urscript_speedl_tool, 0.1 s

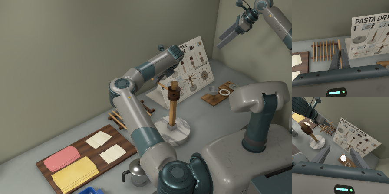R 364 741 1400, -59 79 17, 28 0 96, 85. L 48 938 1349, -29 85 44, 76 -8 64, 9. Base. Camera 1156, 0 61 79, 100 1 0

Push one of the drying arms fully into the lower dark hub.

speedl(in_tool([0.000, 0.000, 0.000, 0.00, 0.00, 0.00]), a=5) # right
rq_move(87) # right
speedl(in_tool([-0.108, 0.087, -0.194, -0.03, 0.00, -0.01]), a=5) # left
rq_move(255) # left
set_base([0.000, 0.000, 0.00])
